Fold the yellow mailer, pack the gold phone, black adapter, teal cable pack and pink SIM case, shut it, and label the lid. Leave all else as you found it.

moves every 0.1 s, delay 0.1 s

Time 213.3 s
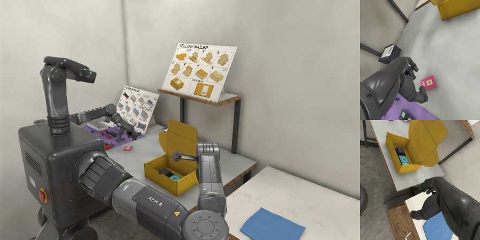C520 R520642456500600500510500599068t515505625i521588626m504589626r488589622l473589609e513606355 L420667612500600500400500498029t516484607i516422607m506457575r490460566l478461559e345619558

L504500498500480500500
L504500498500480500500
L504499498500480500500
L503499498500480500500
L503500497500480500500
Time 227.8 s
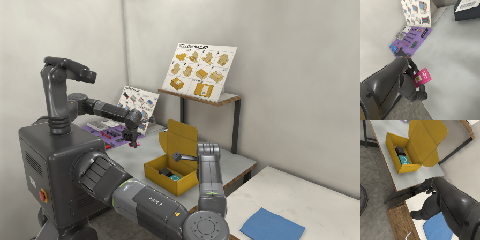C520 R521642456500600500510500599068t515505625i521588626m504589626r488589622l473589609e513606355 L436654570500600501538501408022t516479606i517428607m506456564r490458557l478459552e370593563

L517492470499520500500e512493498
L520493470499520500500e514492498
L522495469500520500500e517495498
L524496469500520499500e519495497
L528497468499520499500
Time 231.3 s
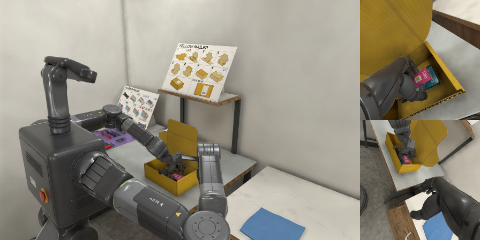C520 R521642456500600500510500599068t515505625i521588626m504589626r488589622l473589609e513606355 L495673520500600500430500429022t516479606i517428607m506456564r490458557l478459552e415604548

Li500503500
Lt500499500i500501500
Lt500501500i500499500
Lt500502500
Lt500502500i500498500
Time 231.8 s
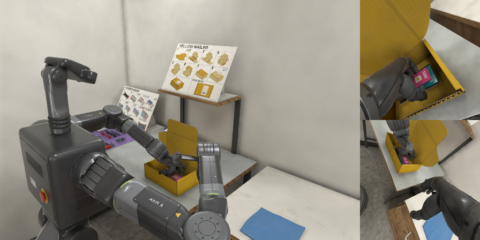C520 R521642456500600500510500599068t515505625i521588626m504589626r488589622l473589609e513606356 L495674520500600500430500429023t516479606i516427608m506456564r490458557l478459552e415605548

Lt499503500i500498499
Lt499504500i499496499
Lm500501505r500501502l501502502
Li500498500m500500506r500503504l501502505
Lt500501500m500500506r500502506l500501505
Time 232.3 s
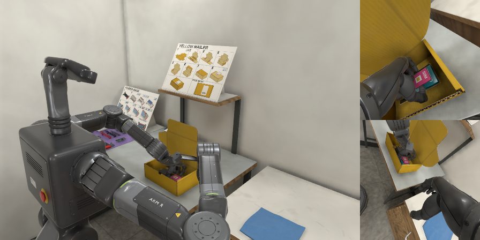C520 R521642456500600500510500599068t515505625i521588626m504589626r488589622l473589609e513606356 L495674520500600500430500429029t516484607i516422607m506456567r490458558l479460553e415605548

Lm500500505l500500504
Lr500499503l500500502
Lm500500503r500500502l500500502
Lr500500502
Lm500500501
hold
L498490500
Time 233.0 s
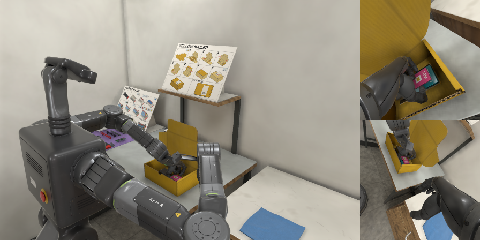C520 R521642456500600500510500599068t515505625i521588626m504589626r488589622l473589609e513606356 L495674520500600500430500429030t516484607i516422607m506456574r491460565l478461559e415605548

L497473499
L495459496
L492454494e498473501
L484457490e494473503
L474459487e489474505
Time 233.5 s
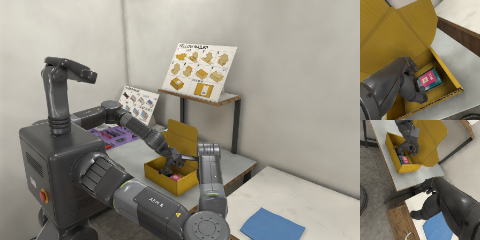C520 R521642456500600500510500599068t515505625i521588626m504589626r488589622l473589609e513606356 L493661518500600500430500429030t516484607i516422607m506456574r491460566l478461559e414597549

L463463485e484479508
L456465485e481479509
L462474488e485483506
L480486494
hold
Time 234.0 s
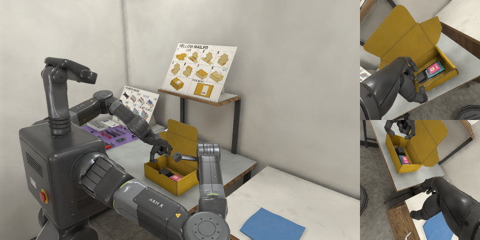C520 R521642456500600500510500599068t515505625i521588626m504589626r488589622l473589609e513607356 L477644511501600500430501429030t516484607i516422607m506456574r491460566l478461559e406586553

hold
L500500501
hold
L498499501
Lt504498501i499497502m500500501
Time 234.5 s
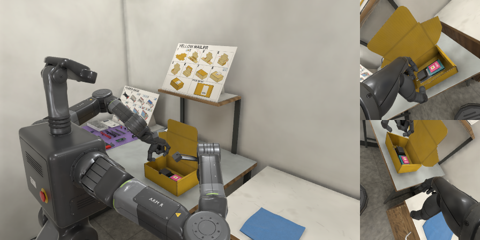C520 R521642456500600500510500599068t515505625i521588626m504589626r488589622l473589609e513606355 L476643511500600500430500429030t516484607i516422607m506456574r491460566l478461559e406585553

Lt527485504i500481507m499501515r499501507l501501502
Lt547465497i502457503m498471545r498492533l500502514
Lt548446483i506449495m498418543r494451553l493479540
L499499500t525437469i508460486m499399513r493407532l483436537
Lt497445468i509479487m500425485r494409499l479422512
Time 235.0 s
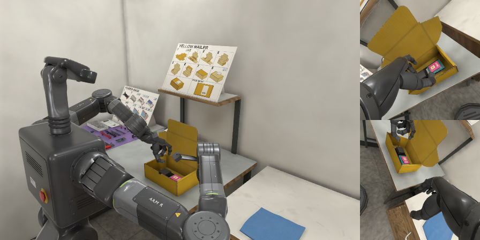C520 R521642456500600500510500599068t515505625i521588626m504589626r488589622l473589609e513606355 L475643511500600500430500429034t563453606i518380612m504426622r488450603l479461578e406585553

Lt484466480i506490490l484441486
Lt490488493i502499500m500494495l494475484
Lt495504505i494522519m500522513r501506504l498494495
Lt493520512i490555530m500569515r503546518l502516511
Lt482534513i492580522m501596481r506588499l513560512
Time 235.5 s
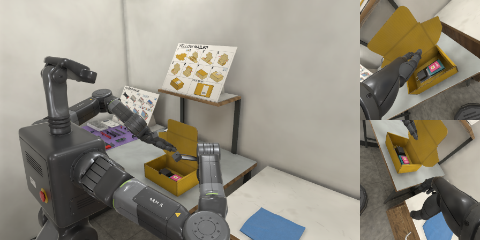C520 R521642456500600500510500599068t515505625i521588626m504589626r488589622l473589609e513606355 L475643511500600500430500429024t560400576i525363605m504358612r482362604l457380588e406585553

Lt471543502i497569507m502575454r506585460l520577481
Lt473537494i501540497m502533455r504549451l516557459
Lt480524493i501516497m501506479l510520462
Lt490511496i500504499m500501493r501502491
Lr500500494
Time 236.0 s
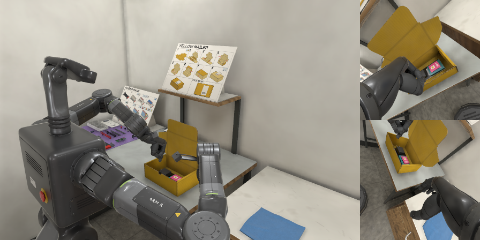C520 R521642456500600500510500599068t515505625i521588626m504589626r488589622l473589609e513606355 L475643511500600500430500429000t527452583i517448626m506456577r490460572l477461564e406585553

R498491510501502500500t500505500i500495500m500494500r500495500l499496500 L495498511496501498500t498501499i500502499m500500499l500500499
R496477526503506501500t500510500i500490500m500489500r500489500l499490500 L487495530491504494500r500499497
R494465541504509502500t500511500i500489500m500488500r500488500 L480492548486506490500
R493460548503510503500t500511500i500488500m500488500r500488500l500494498 L477491555484506489500i500501500
R493460548503510502500t499509500i500495500m500494500r500495500l500499499 L478492554484506489500i500499500e418517514
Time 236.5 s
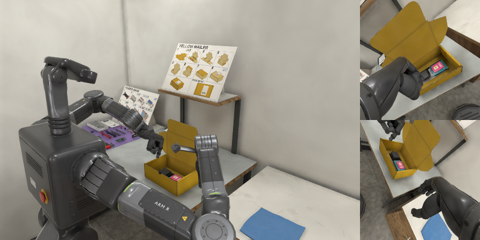C520 R520635464499600503517497598050t516514625i521579626m504579626r488579622l473579610e519615367 L472641520507599490427498432000t521455581i517453624m506457574r490460566l478461560e389589560

R494461545504510502500t499503500i500496500m500496500r500496500l500495500 L480493551484507490500i500500501e426514505
R495461543504510502500t500503500i500498500 L480492549485507489500
R494461543504510502500t500503499i500496499m500498499 L479492550485507489500
R493460544504509502500t500502500i500499500m500500499 L480492551485507489500i500501500
R493461545504510502500 L480493552484507489500i500502500
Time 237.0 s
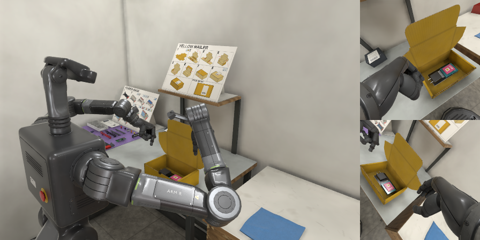C520 R517615488495599510534493594034t515522624i521571625m504571626r488572622l472574609e528616400 L462637545521590462418495442000t521456580i517452624m506457575r490460566l478461560e353597563

R494461546504510502500t500499500 L483494551484506489500i500501500
R494463545505510502500 L488496549485506489500i500499500
R494468547505511502500 L500500546485507489500
R494477550505511502500 L514506541485507489500
R494496549505511502500 L530513534487506491500e551521506
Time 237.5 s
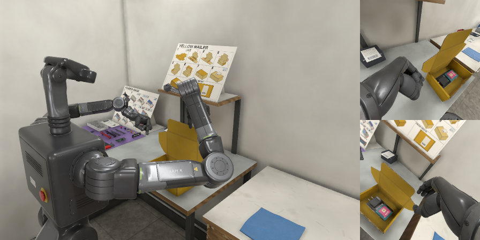C520 R513597512493598517551488585034t515522624i521571626m504572625r488572622l472574609e526604427 L455635571531571437412497453000t521456580i518454624m506457575r490460566l478461560e347606561

R495520544505510502500 L543518526489505492500e566520504
R497529531504508502500 L541516515493503495500i500498501
R499519513 L523509505497501498500
L505500500
hold
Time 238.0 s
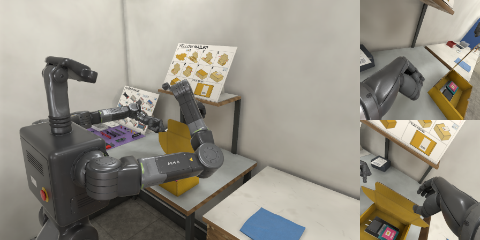C520 R512603532493597524563486576034t515522624i521571626m504572625r488572622l472574609e521606440 L472642582533556424408499460000t521456580i518453624m506457575r490460566l478461560e371614562

R498499498
L500499499500500500500
hold
R502501499
R502500498
